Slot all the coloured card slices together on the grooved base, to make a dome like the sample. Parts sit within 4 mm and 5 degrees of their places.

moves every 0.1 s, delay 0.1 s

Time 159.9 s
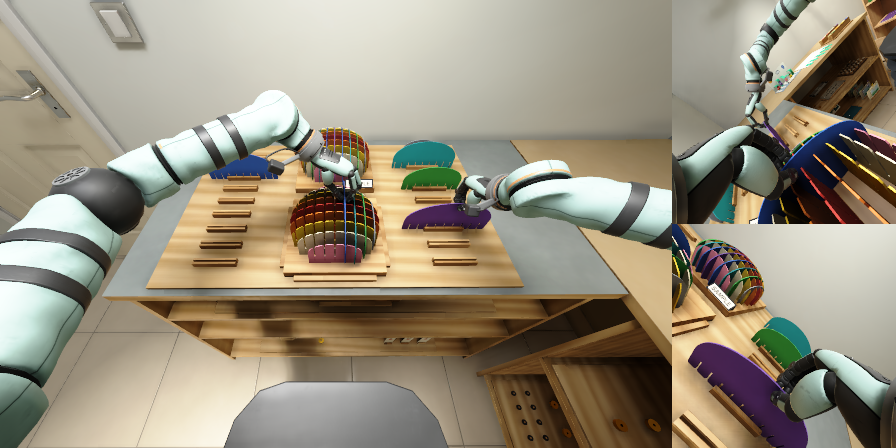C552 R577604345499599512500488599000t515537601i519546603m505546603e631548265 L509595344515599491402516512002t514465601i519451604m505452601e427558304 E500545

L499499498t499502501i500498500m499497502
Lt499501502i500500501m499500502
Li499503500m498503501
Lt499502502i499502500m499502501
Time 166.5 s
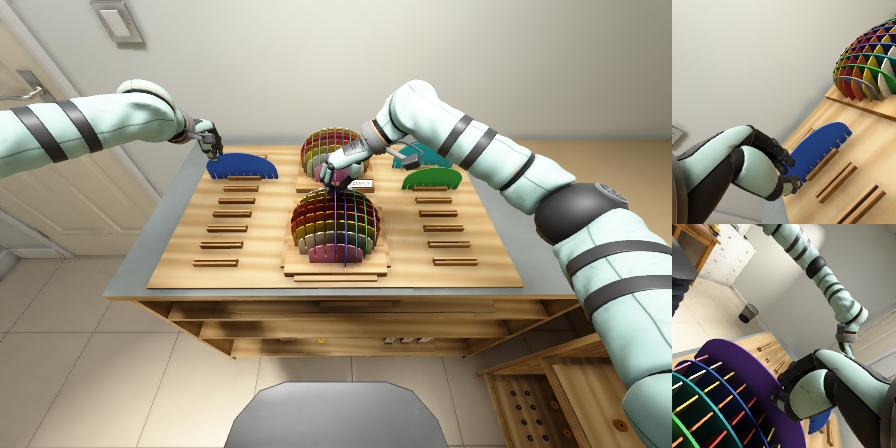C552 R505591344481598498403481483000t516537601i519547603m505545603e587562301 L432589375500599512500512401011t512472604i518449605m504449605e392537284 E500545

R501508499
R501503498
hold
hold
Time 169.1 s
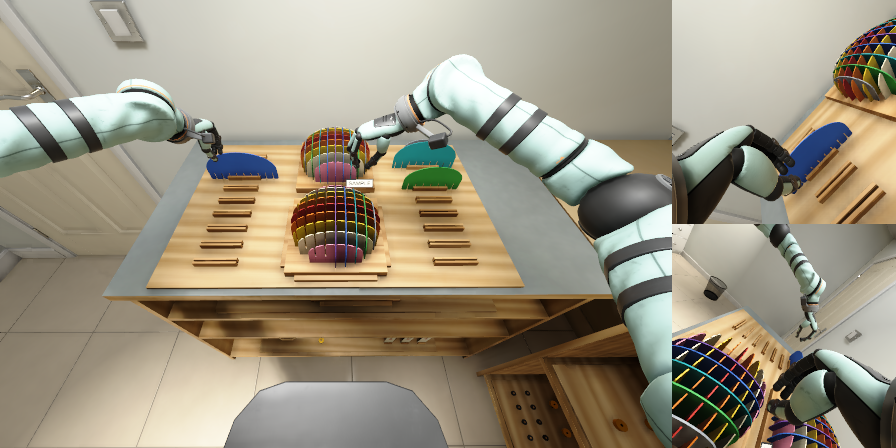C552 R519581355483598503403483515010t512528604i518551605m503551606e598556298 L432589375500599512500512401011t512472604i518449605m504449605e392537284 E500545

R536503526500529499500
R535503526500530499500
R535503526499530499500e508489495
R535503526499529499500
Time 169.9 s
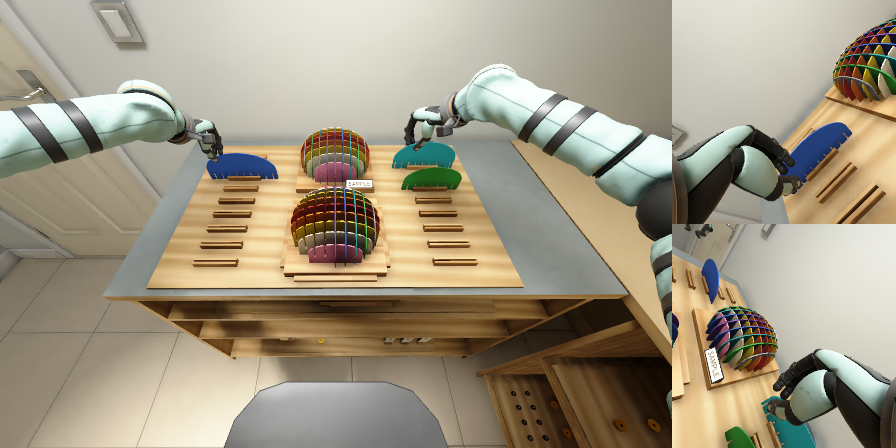C552 R554586382493599512457486589010t512528604i518551605m503551606e607549293 L432589375500599512500512401011t512472604i518449605m504449605e392537284 E500545

R539504531499526499500
R535503527500521498500
R529502522501515498500
R521501515501508499500
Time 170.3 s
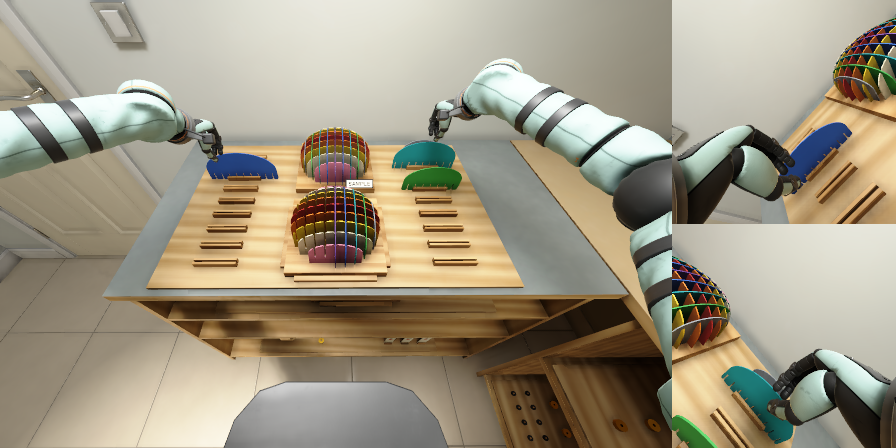C552 R570588394498599512490488599010t512528604i518551605m503551606e600549297 L432589375500599512500512401011t512472604i518449605m504449605e392537284 E500545

R513501509500503499500
R506500503
hold
hold
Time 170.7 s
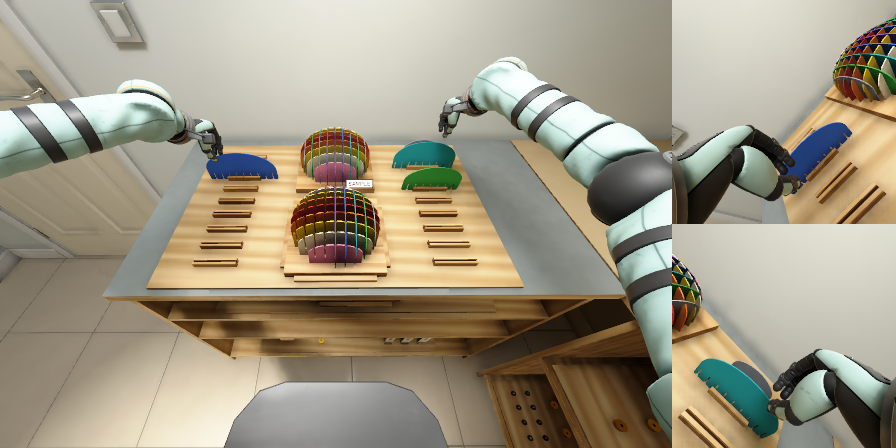C552 R578589401500599512500488599010t512528604i518551605m503551606e595549300 L432589375500599512500512401011t512472604i518449605m504449605e392537283 E500545

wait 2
R499498498
hold
R499498498
hold
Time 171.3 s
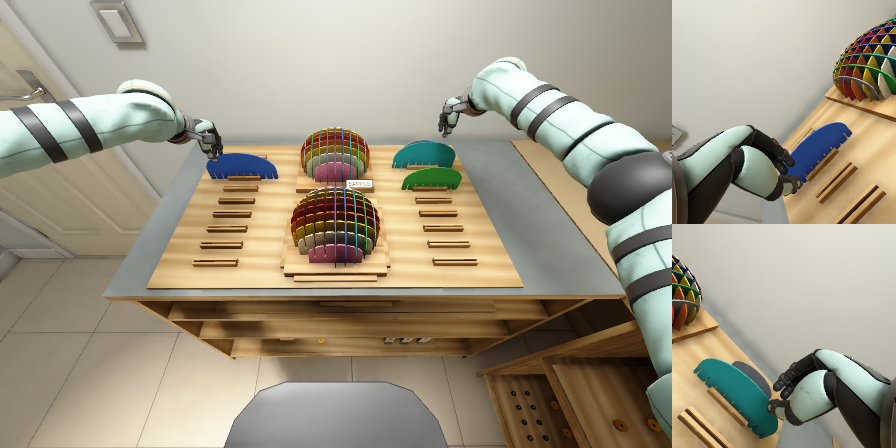C552 R578589401500599512500488599010t512528604i518551605m503551606e595549300 L432589375500599512500512401011t512472604i518449605m504449605e392537284 E500545

hold
B501500500
B509500500
B522500501
B534500502
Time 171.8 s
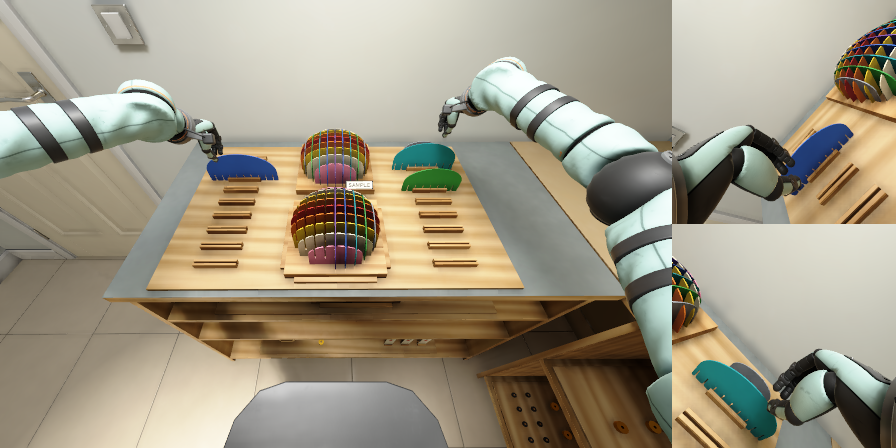C551 R578588401500599512500488599010t512528604i518551605m503551606e595549301 L432588375500599513500513401011t512472604i518449605m504449605e392537285 E500545

B539500502
B537500501
B526499501
B512499501
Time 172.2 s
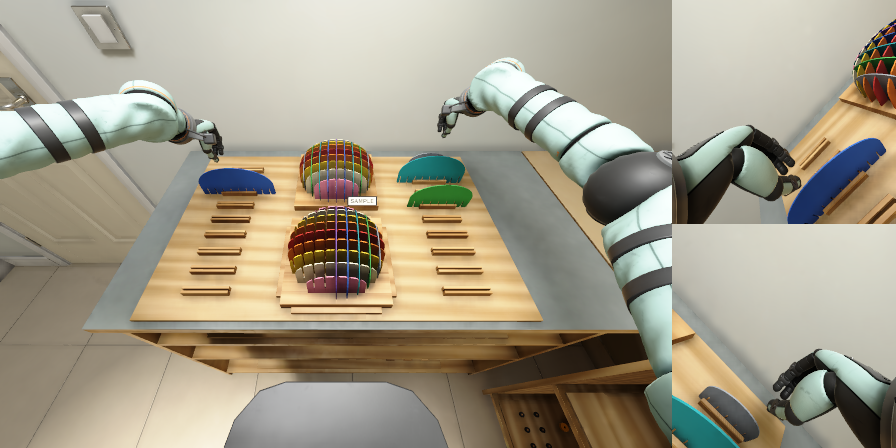C552 R578590400500599511500489599010t512528604i518551605m503551606e594549296 L432590374500599511500511401011t512472604i518449605m504449605e393537280 E500545

hold
hold
hold
hold
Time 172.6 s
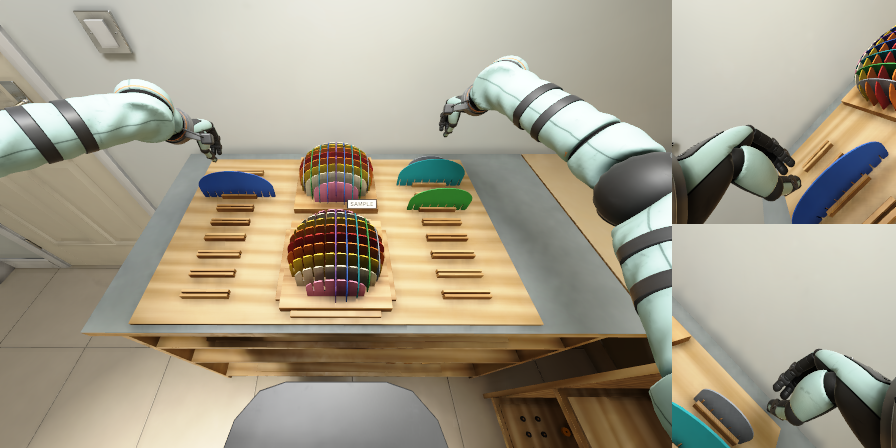C551 R578588401500599513500487599010t512528604i518551605m503551606e596549301 L432588374500599513500513401011t512472604i518449605m504449605e391537285 E500545

hold
hold
hold
hold
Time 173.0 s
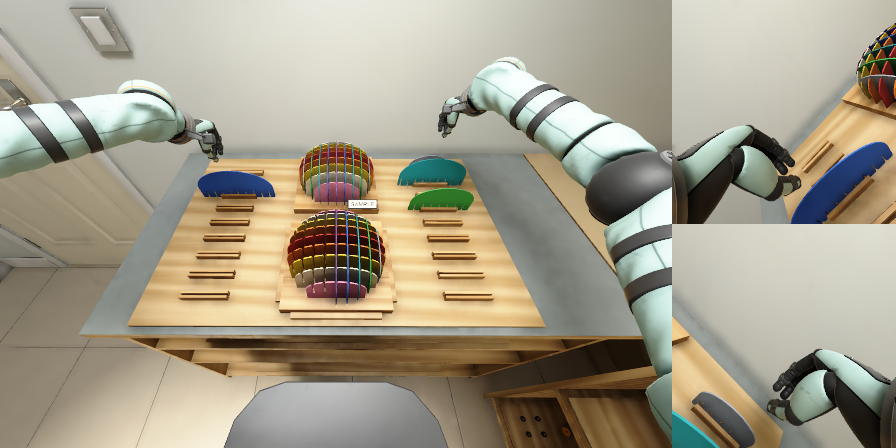C552 R578589400500599511500489599010t512528604i518551605m503551606e595549299 L432590374500599511500511401011t512472604i518449605m504449605e392537283 E500545

hold
R501508496t501497501i500503500m500503500
R501520497
R501529498
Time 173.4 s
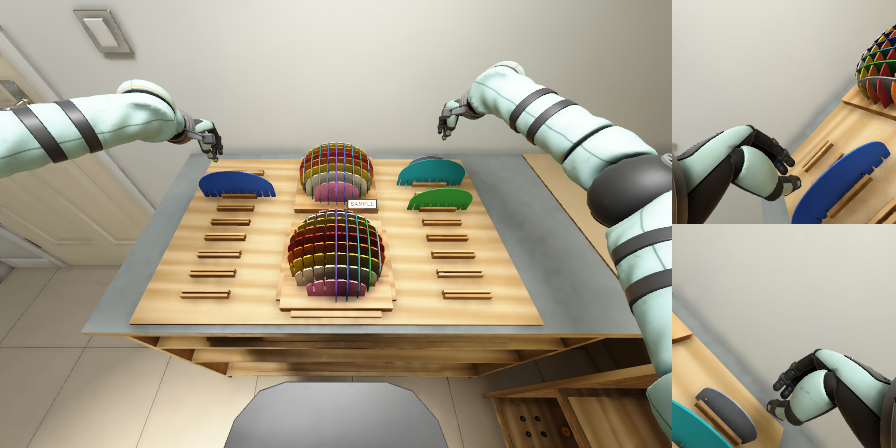C551 R578590400500599512500488599011t512528604i518551605m503551606e596550300 L432589375500599512500512401011t512472604i518449605m504449605e392537284 E500545

R501534498t500499500
R501532497
R500526497
R499517497
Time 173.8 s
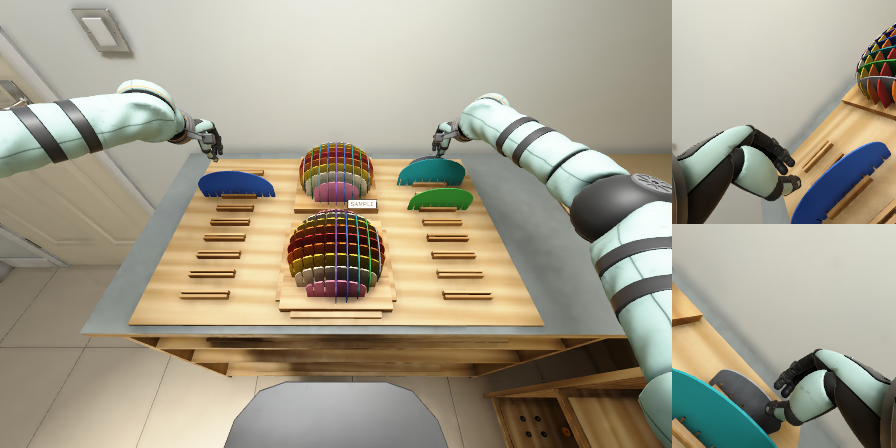C552 R578606400500599512500488599016t513525605i518554605m503554606e595557299 L432589375500599512500512401011t512472604i518449605m504449605e392537283 E500545

R500510498
R500504498
hold
hold
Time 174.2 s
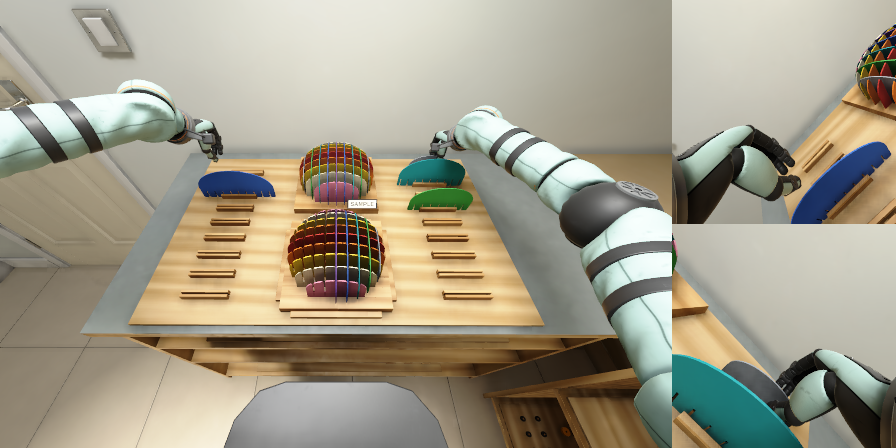C552 R578611400500599512500488599016t513525605i518554605m503554606e594560299 L432589375500599512500512401011t512472604i518449605m504449605e392537284 E500545

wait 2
Rt501512498i500492498m501492497
Rt502516495
Rt503516494i500492497m500492496
Rt503515494i499492497m500492496
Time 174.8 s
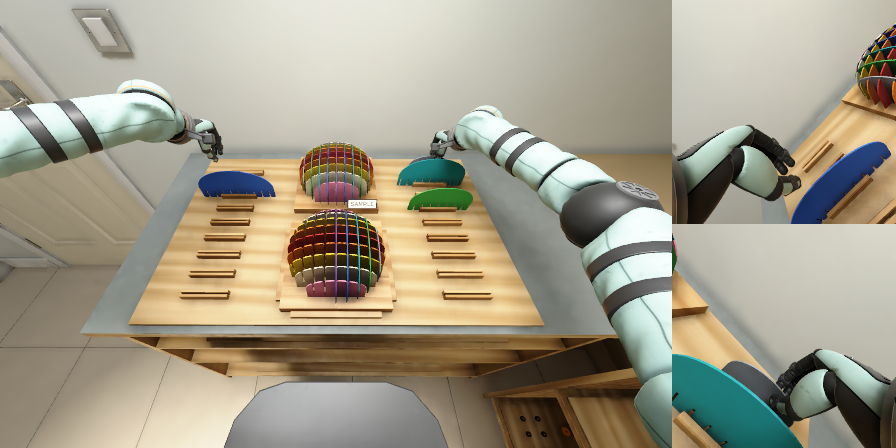C552 R578611400500599512500488599000t514536602i518548604m504548603e594560299 L432589375500599512500512401011t512472604i518449605m504449605e392537284 E500545

Rt503515492i499492497m500492496
Rt502515492i500492497m501493496
Rt502515492
hold
hold
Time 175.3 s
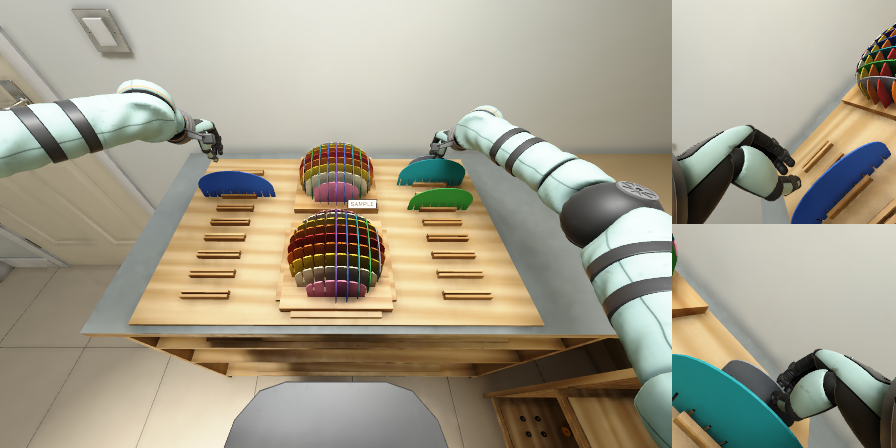C552 R578611400500599512500488599000t515537602i519547604m504547602e594560299 L432589375500599512500512401011t512472604i518449605m504449605e392537284 E500545

R500488498i498492496
R500476498
R500462498
R500452497
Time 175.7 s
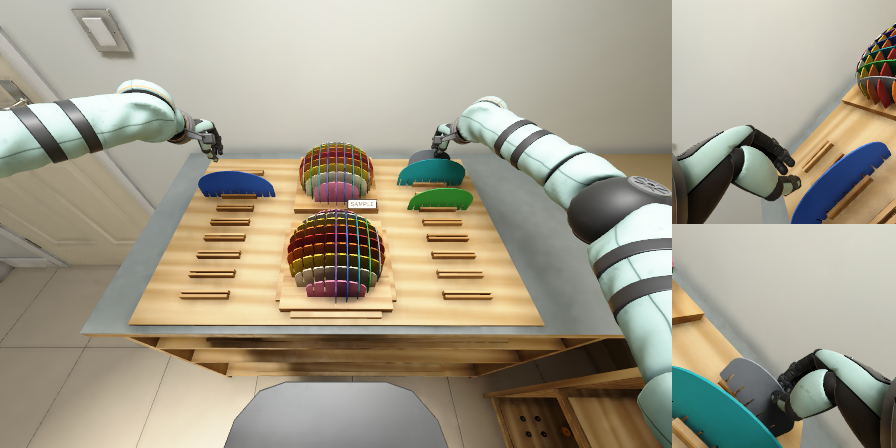C552 R578604400500599512500488599000t515538601i518547604m505546602e595558299 L432589375500599512500512401011t512472604i518449605m504449605e392537283 E500545

R496444495500497500500e504473500
R490441490500493501500e506472499
R477452479500487501500
R463468468500482501500
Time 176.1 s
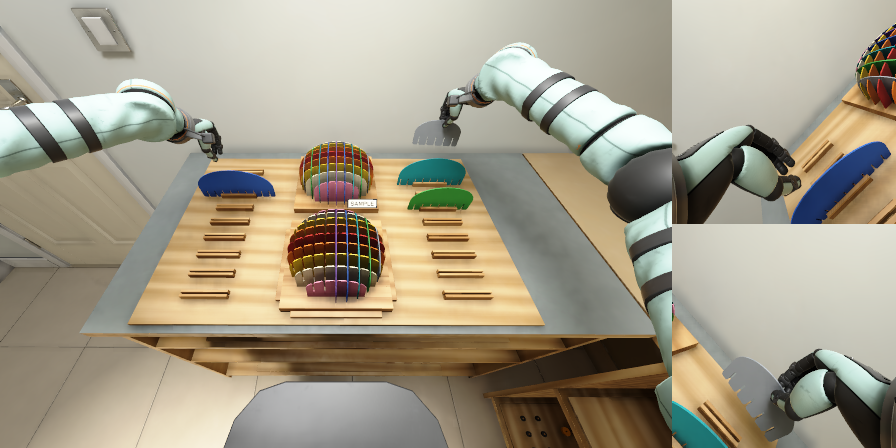C552 R576583398499599512495488599000t515538601i518548604m505546602e599547298 L432589374500599512500512401011t512472604i518449605m504449605e392537283 E500545

R455484462499478501500
R452495459499475501500
R451499459499473501500
R450500459499472501500
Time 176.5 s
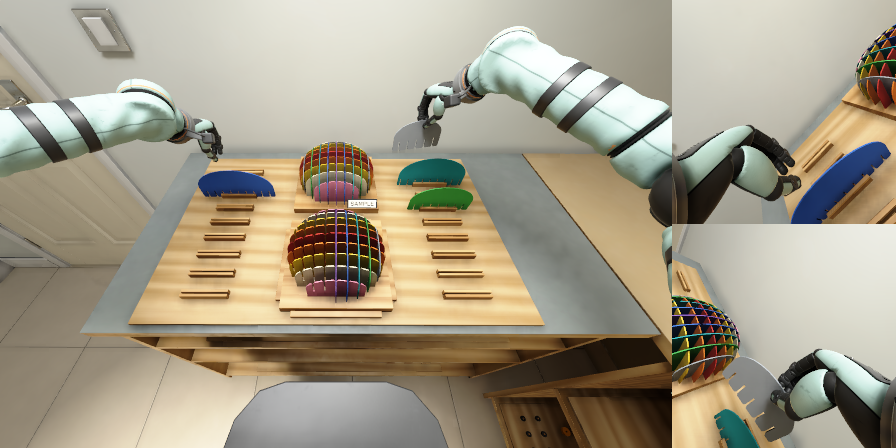C552 R555575381495599511460488591000t515538601i518548604m505546602e606544294 L432589375500599512500512401011t512472604i518449605m504449605e392537284 E500545

R449500458498471502500
R449499458498470502500
R450500459499470501500
R450500459499470502500
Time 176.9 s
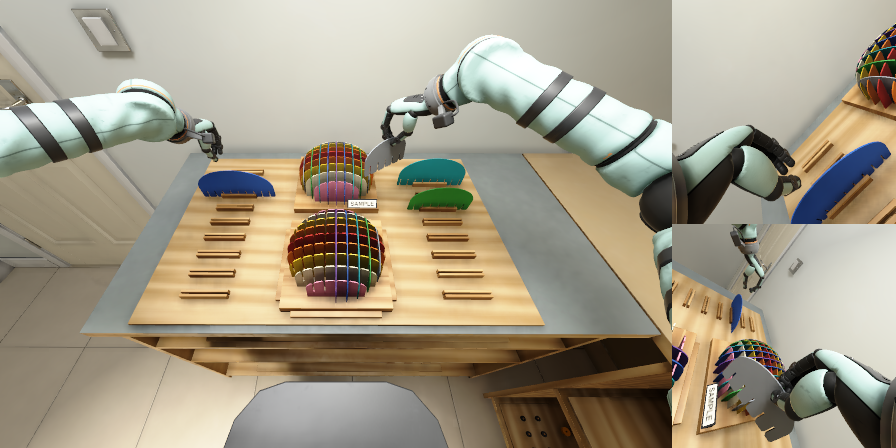C552 R533575363490599506425488565000t515538601i518548604m505546602e606547294 L432589375500599512500512401011t512472604i518449605m504449605e392537284 E500545

R450500458499470502500
R449499458499471501500e475506513
R449499459499473501500e471505514
R450499459499475502500e468506514
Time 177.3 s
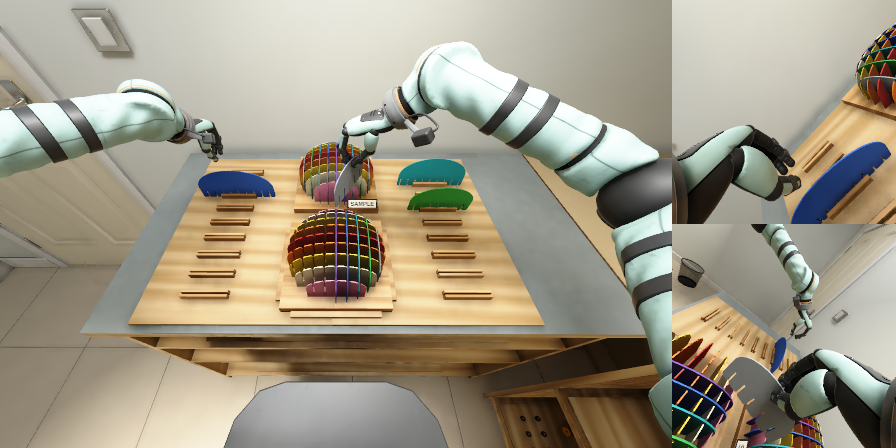C552 R514575348488599501406488532000t515538601i518548604m505546602e598550298 L432589375500599512500512401011t512472604i518449605m504449605e392537284 E500545

R451500460499477502500
R455500463499480501500
R462503468499485501500
R471507475499491501500
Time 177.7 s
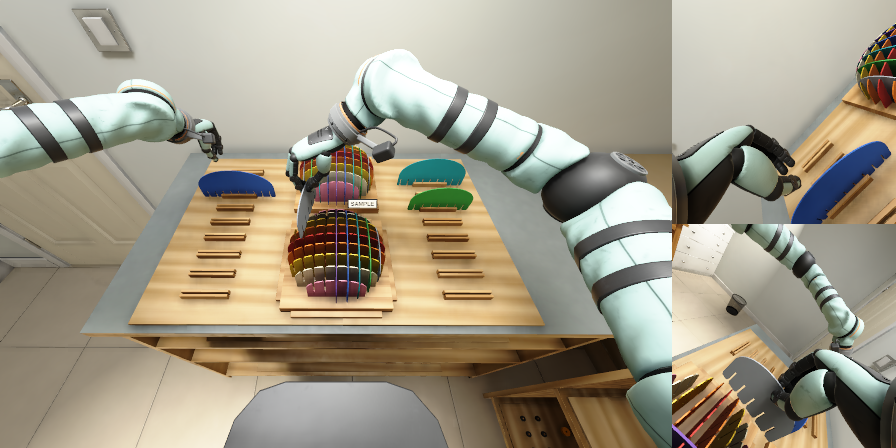C552 R490575329487599495401487496000t515538601i518548604m505546602e585552304 L432589375500599512500512401011t512472604i518449605m504449605e393537284 E500545

R483510484500496501500
R493511492
R499507496
hold
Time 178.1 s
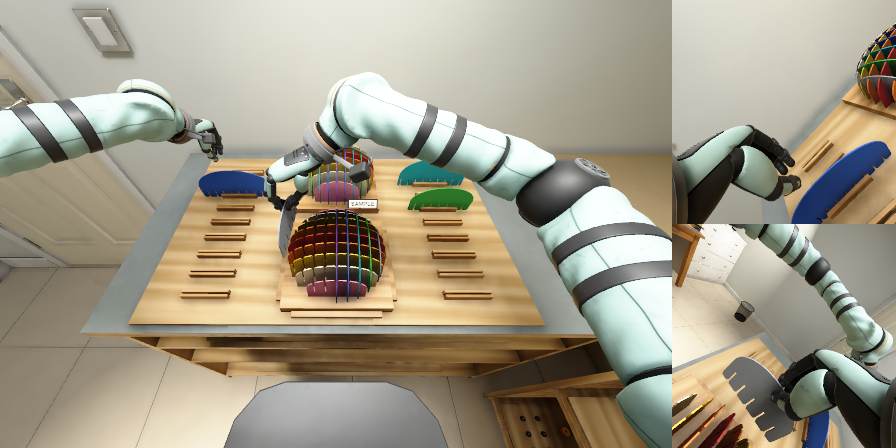C552 R483580323487599494401486490000t515538601i518548604m505546602e578555305 L432589375500599512500512401011t512472604i518449605m504449605e393537284 E500545

R501499499500500500500
hold
R501499500500499500500 L501499499t500503500i500498500m500497500
R503503501501495502500 L501505499
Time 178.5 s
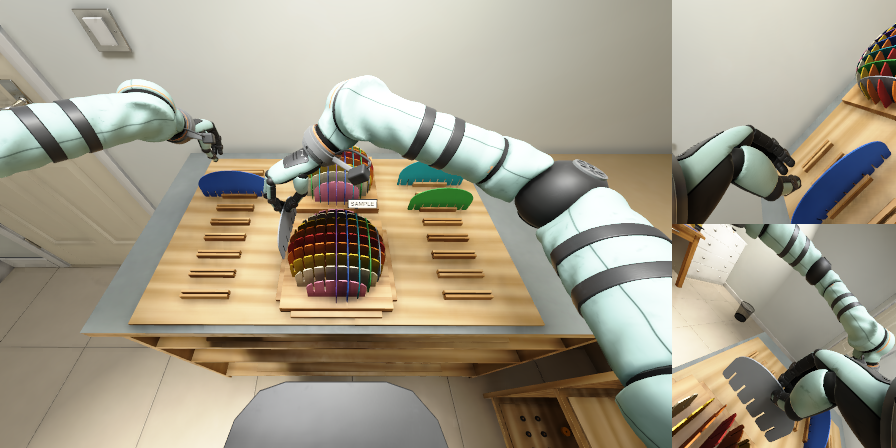C552 R483581323487599494402486490000t515538601i518548604m505546602e578556305 L432589375500599512500512401011t512472604i518448605m504449605e393537284 E500545

R504508502502491504500 L501512499
R504512502501493503500 L501518499
R502512500 L501522499
R501507498 L501522498
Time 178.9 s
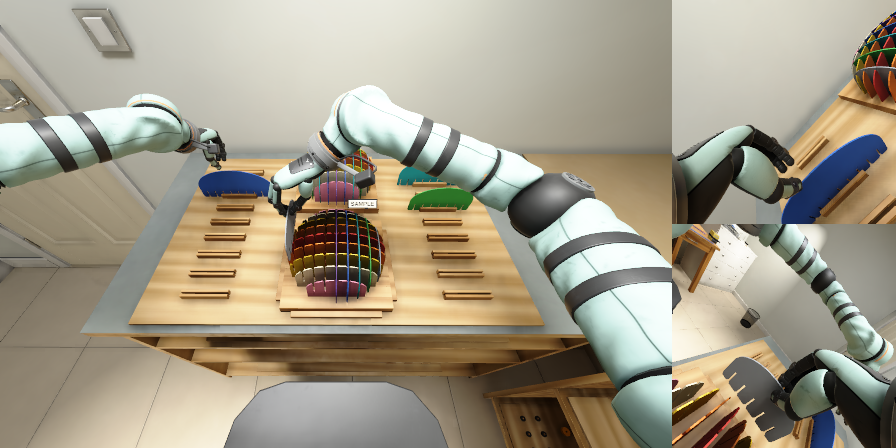C552 R484585324483598494403483480000t515538601i518548604m505546602e578560304 L432596375500599512500512401016t512475604i518447605m504446605e393540284 E500545

R501503498 L501517498
L501511499
L502506499
hold
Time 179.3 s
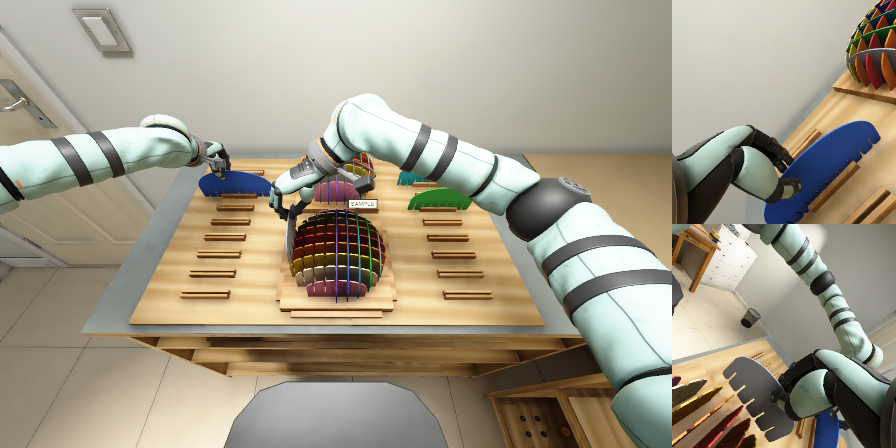C552 R484587324484598494403483480000t515538601i518548604m505546602e578562304 L432603375500599512500512401016t512475604i518447605m504446605e393544285 E500545

L501499499
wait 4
R502499499
R502499500
hold
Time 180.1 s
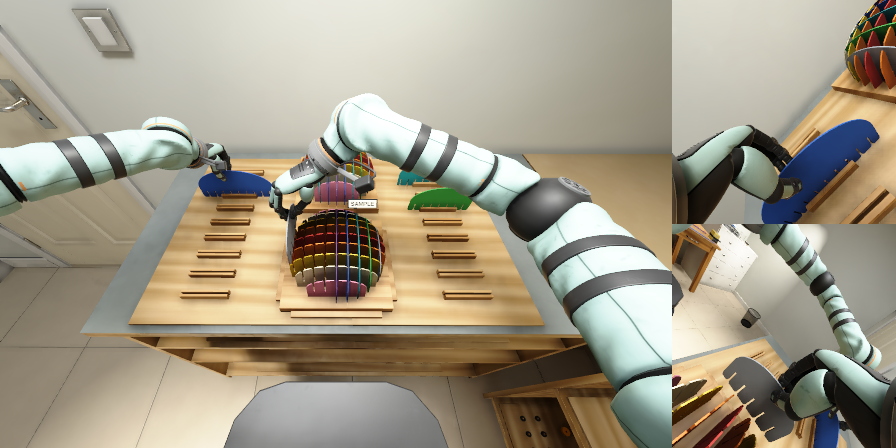C552 R484587324484598494403483481000t515538601i518548604m505546602e578562304 L432604375500599512500512401016t512475604i518447605m504446605e393545285 E500545

hold
hold
Lt502491499i500508498m500508497
Lt503485495i500508497
Lt503485495i500508497m500508496
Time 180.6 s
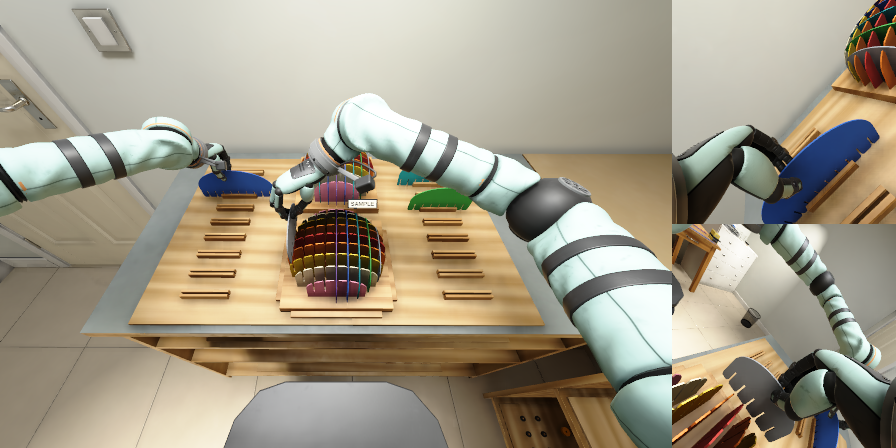C552 R484587325484598494403483480000t515538601i518548604m505546602e578562304 L432604375500599512500512401012t512473604i518448605m504448605e393545285 E500545

Lt502487495i499508497m500508496
Lt502487495i499508497m500507496
Lt502486493m500507495
Lm501507496
Li500507496
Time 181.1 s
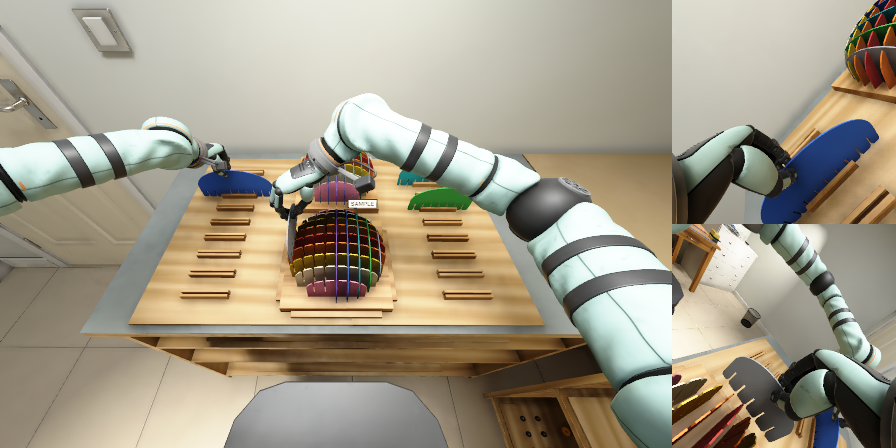C552 R484587325484598494403483481000t515538601i518548604m505546602e578562304 L432604375500599512500512401000t514464602i518454603m503454601e393545285 E500545

hold
hold
R501500498
R501502497
R501504497501500500500
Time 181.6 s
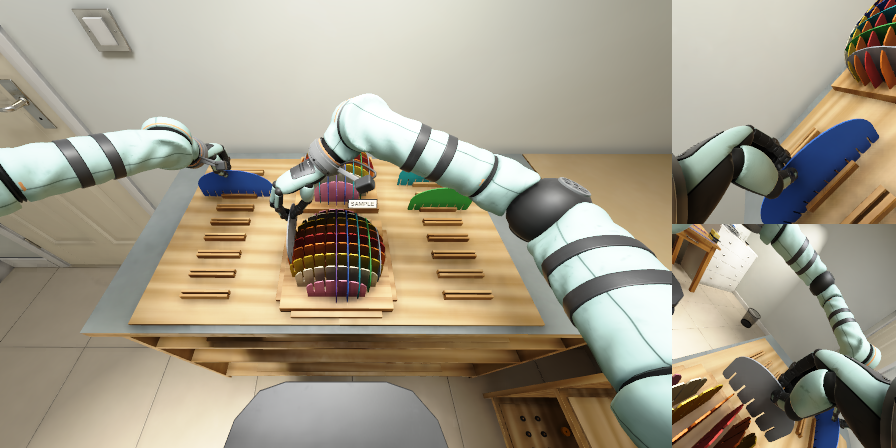C552 R484587324484598494403483481000t515538601i518548604m505546602e578562304 L432604375500599512500512401000t515464601i518454603m505454602e393545285 E500545

R501508498
R501513499
R501517499
R501520499
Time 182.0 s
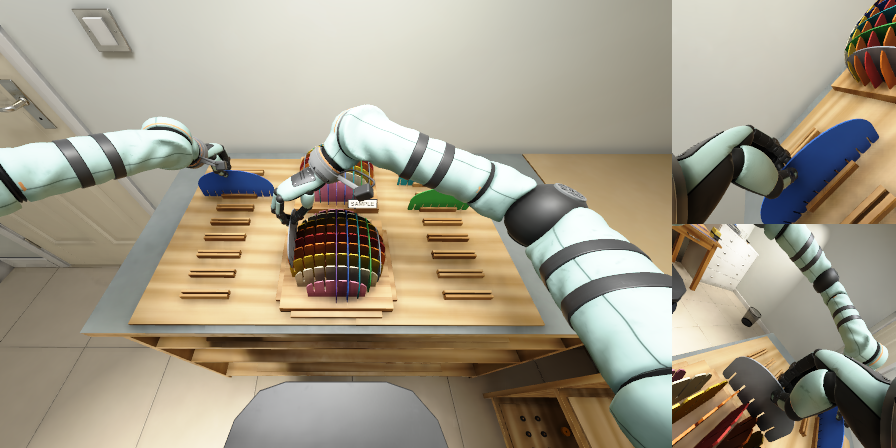C552 R484591324484599494403483480000t515538601i518548604m505546602e578565303 L432604375500599512500512401000t515464601i518454603m505454602e393545285 E500545

R501520499
R501515499
R501509498
hold
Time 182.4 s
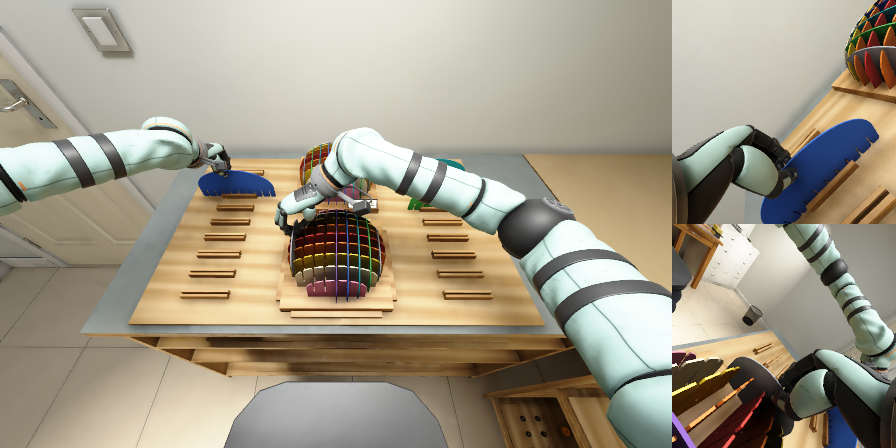C552 R484600324484598494403483480000t515538601i518548604m505546602e578570302 L432604375500599512500512401000t515464601i518454603m505454602e393545285 E500545

hold
hold
Rt498495500i500504500m500505500
Ri499504500m501504500
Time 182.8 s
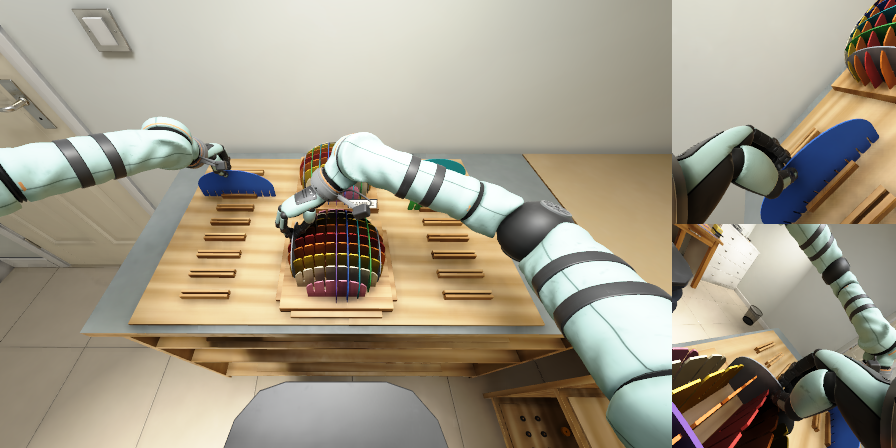C552 R484601324484598494403483480000t515538601i518548604m505546602e578571301 L432604375500599512500512401000t515464601i518454603m505454602e393545285 E500545

Ri499504500m501504500
Rt499496500i499504500m500506501
Rt499496502i500502501m499503503
Ri501498500m499499501
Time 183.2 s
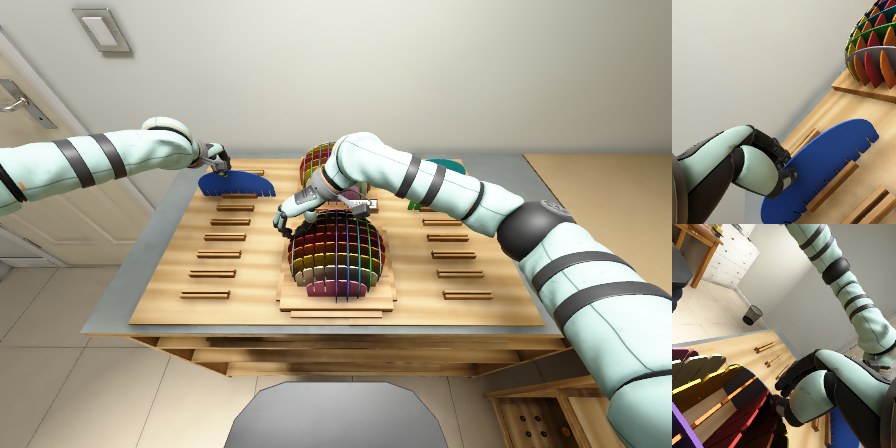C552 R484601324484599494403483480008t513532601i517553604m505552602e578571301 L432604375500599512500512401000t515464601i518454603m505454602e393545285 E500545

Rt499498502i501496500m499498501
Rt499498501i500497500m499499501
Rt499498501
Ri500500501
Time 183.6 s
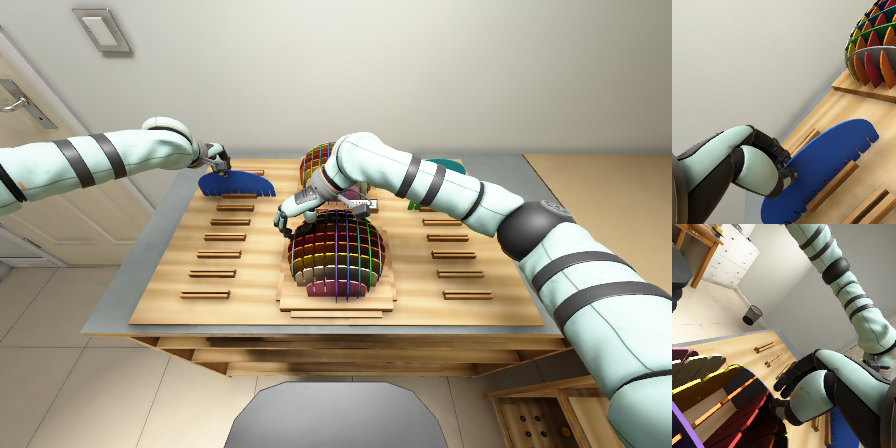C552 R484601324484599494403483480009t512529604i518550604m504551605e578571301 L432604375500599512500512401000t515464601i518454603m505454602e393545285 E500545

Ri500501501
hold
R501497499 L501496498
R501490499 L501488498
R502480499500501500500 L501478499
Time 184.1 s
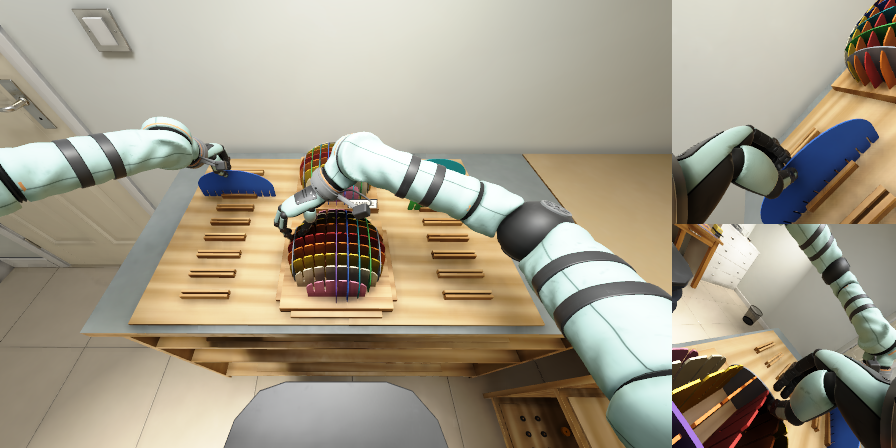C552 R484601324484599494403483480011t512528604i518551605m503552605e578571301 L432604375500599512500512401000t515464601i518454603m505454602e393544285 E500545

R506469500500503500500 L501466499
R512463503500507500500 L502455498500501500500
R529472510500514500500 L504446496500504500500e500476496
R546485516500521500500 L508442493500508500500e500475495
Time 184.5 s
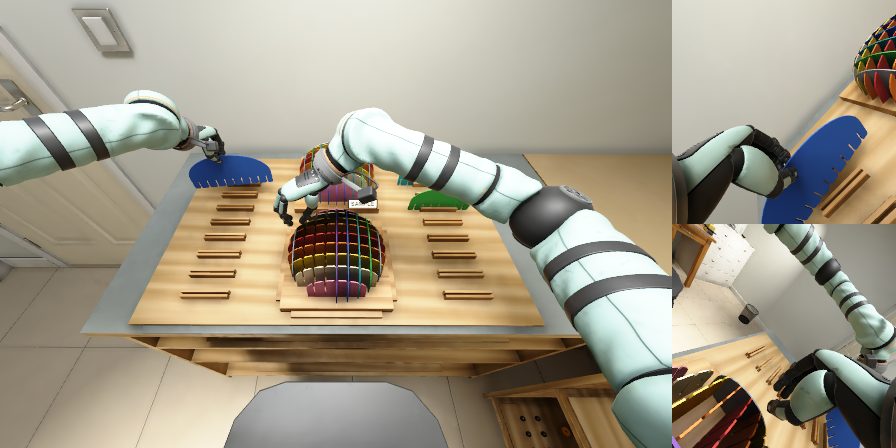C552 R487589325484599495402483486011t512528604i517551605m503552605e581564303 L433590375500599512499512401000t515463601i519453603m505455601e392538284 E500545

R554494519499525500500 L520450485500517499500
R554499519499527499500 L532464476499525499500
R550500519500528498500 L536479472499528499500
R547501517500528499500 L537491471499529499500
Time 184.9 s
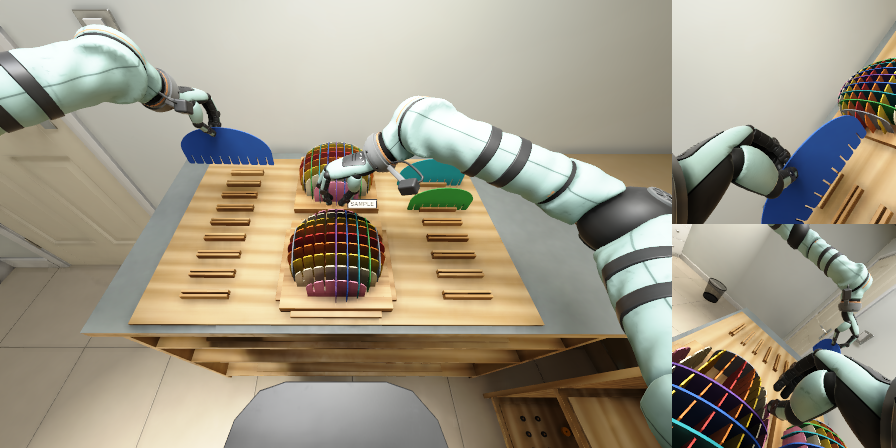C552 R508586334483599501404484522011t512528604i517551605m503552605e601559296 L440570369503599511475512404000t515463601i519453603m505455601e390530280 E500545

R545500517500528499500 L536497471499530499500
R544500517500528498500 L536499472499530499500
R544500516499528499500 L535499473499530498500
R544501516499528499500 L534500474499530498500
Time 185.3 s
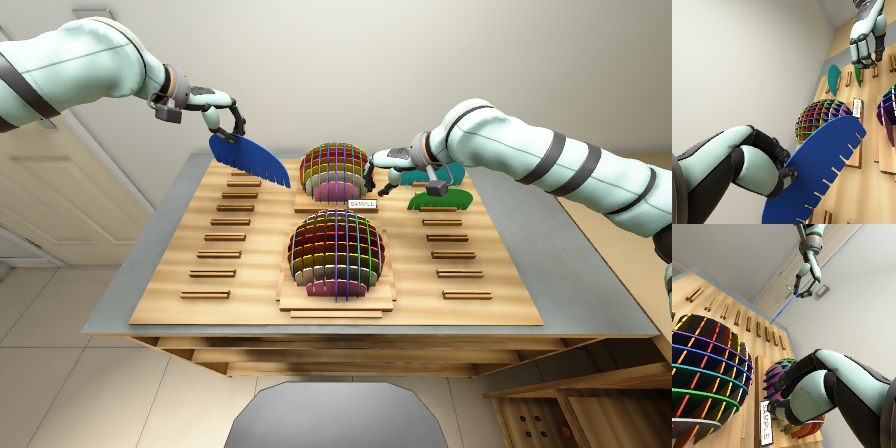C551 R528587342487599507422485560011t512528604i517551605m503552605e615555287 L456567357508599508436511424000t515463601i519453603m505455601e390531280 E500545

R545500517500528498500 L535500473499529499500
R546500517500528498500 L536499473499529499500
R548500518500528499500 L537499472499530498500
R549501519500528499500 L538499470499530498500e519509519
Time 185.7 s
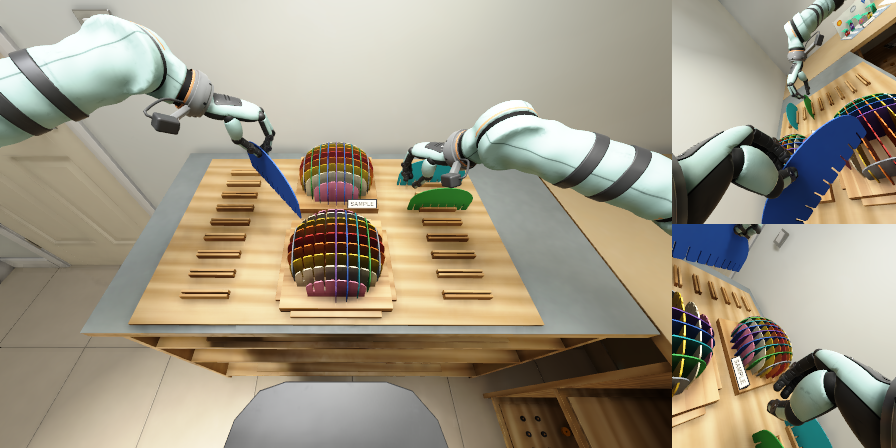C551 R548587350492599511453487588011t512528604i517551605m503552605e622551280 L472567345512599503410512458000t515463601i519453603m505455601e393536285 E500545

R549501519500525498500 L540499469499528499500e523506520
R547501518500522498500 L541499469499526499500e526506521
R539504515500517499500 L537499472499520499500
R529509511500512499500 L529499477499513500500
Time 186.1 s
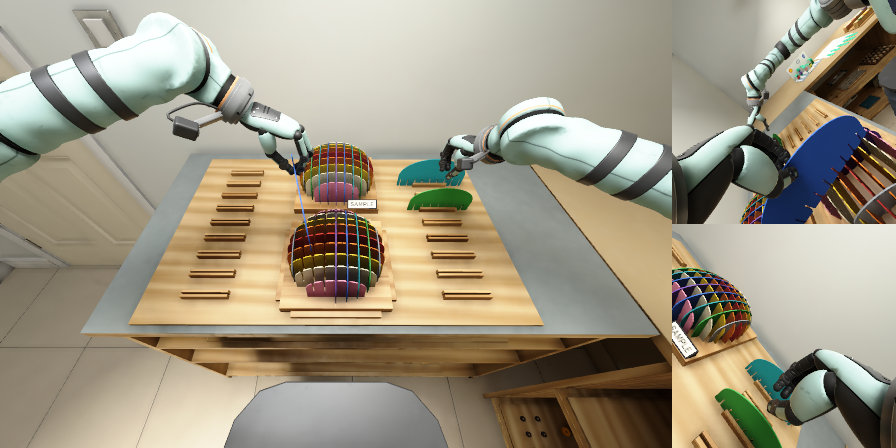C551 R570588359498599512489488599011t512528604i517551605m503552605e625549276 L489567332514599496401514500000t515463601i519453603m505455601e402538293 E500545

R516511506500506499500 L521498483
R505511501 L513499487500502499500
R500506499 L505499493
L500499497
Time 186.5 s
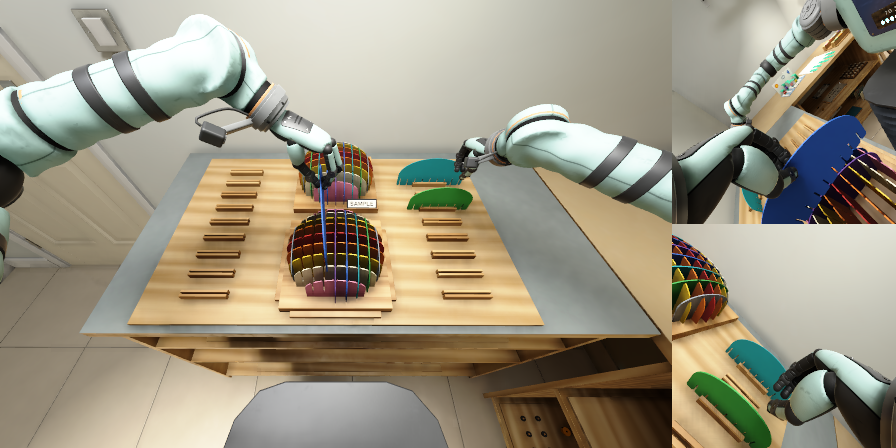C552 R578593362500599512500488599011t512528604i517551605m503552605e625551275 L499567324513599494402514512000t515463601i519453603m505455601e408539296 E500545

hold
hold
L500498499
hold
R498498499 L499498499
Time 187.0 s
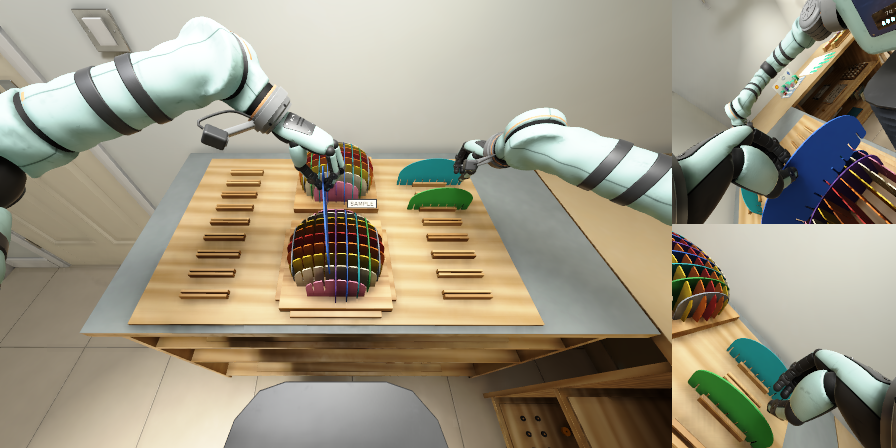C552 R578594362500599512500488599011t512528604i517551605m503552605e625551275 L499567324513599494402514512000t515463601i519453603m505455601e408539297 E500545

hold
R498498499
hold
L499499499
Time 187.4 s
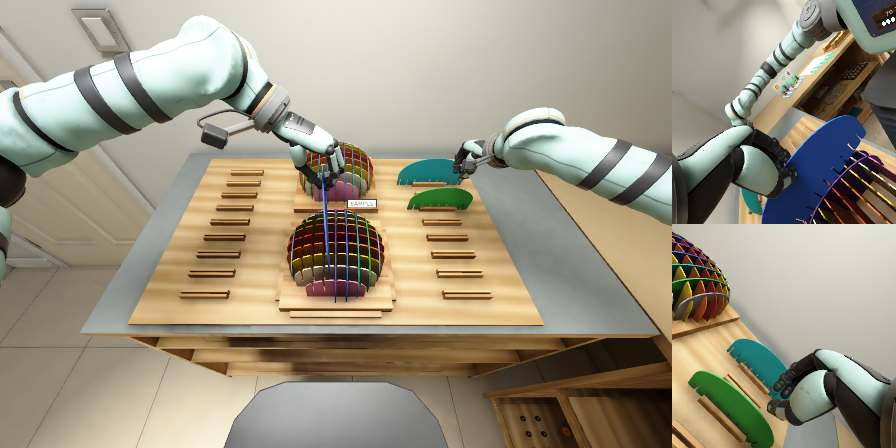C552 R578594362500599512500488599011t512528604i517551605m503552605e625551275 L499567324513599494402514512000t515463601i519453603m505455601e408539297 E500545

hold
R500503499500501500500t501497500i500503500m500502500 L499501499501502502500
R500513499 L498505500502505504500
R499521498i500502500 L498509501502505504500
